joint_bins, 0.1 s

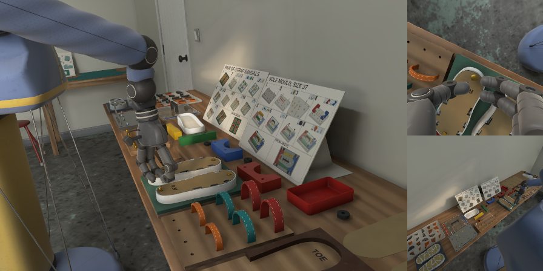R joints 100 71 -123 120 -68 -15 9, 573 -495 52, 7 -8 -99, -60 79 -11, 18, tips 0 -21 159, 15 19 160, -15 20 160. Torso joints 778. Base. Camera 672 -1404 474, 3 95 -32, 99 -7 -9

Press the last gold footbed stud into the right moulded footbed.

128 128 129 126 129 133 113 31 128 128 128 128 128 128 128 128 128 128 128 128 128
